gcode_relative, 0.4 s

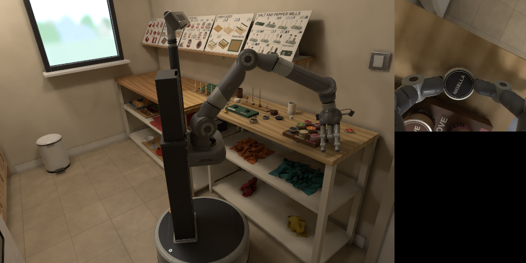R 703 -120 27, 17 -21 -96, -61 -79 7, 38, tips 0 -34 158, 30 112 167, 0 28 160, -30 112 167. Base. Camera 3 -1243 675, 2 91 -42, 100 -5 -8

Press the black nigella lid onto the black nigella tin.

G91 G1 X-31.4 Y37.6 Z39.0 A0.1 B0.1 C4.2 S23.2
M100 (thumb) 0.0 2.1 -0.8
M100 (index) 0.0 -8.9 5.5
M100 (middle) 0.0 -2.1 -0.9
M100 (ring) 0.0 -8.9 5.5
